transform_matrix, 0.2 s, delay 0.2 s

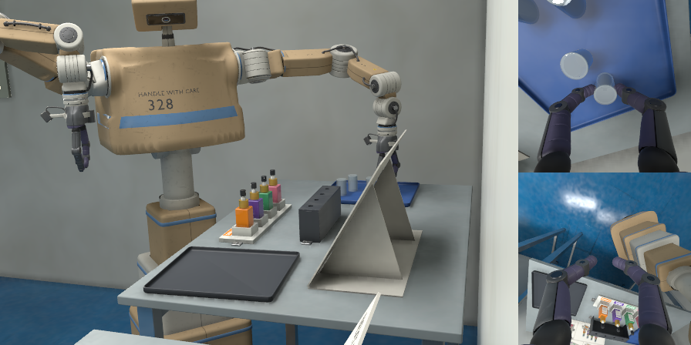R 269 -324 1072, 0 0 -100, -92 40 0, 23, tips 0 -20 146, 0 20 146. L 283 603 894, 0 1 -100, -34 94 1, 26, tips 0 22 146, 0 -20 146. Base. Camera 1822 -567 1357, -88 41 -21, 43 90 -5
right matrix: -0.402 -0.916 -0.001 0.269 -0.916 0.402 0.000 -0.324 0.000 0.001 -1.000 1.072; gripper: 0.023; thumb: 0.000 -0.020 0.146; index: 0.000 0.020 0.146
left matrix: -0.942 -0.336 0.000 0.283 -0.336 0.942 0.006 0.603 -0.002 0.006 -1.000 0.894; gripper: 0.026; thumb: 0.000 0.022 0.146; index: 0.000 -0.020 0.146
base: 0.000 0.000 0.000

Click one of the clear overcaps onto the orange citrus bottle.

right matrix: -0.402 -0.916 -0.001 0.269 -0.916 0.402 0.001 -0.324 0.000 0.001 -1.000 1.071
left matrix: -0.942 -0.336 -0.001 0.283 -0.336 0.942 0.006 0.602 -0.001 0.006 -1.000 0.917; gripper: 0.011; thumb: 0.000 0.009 0.142; index: 0.000 -0.001 0.139
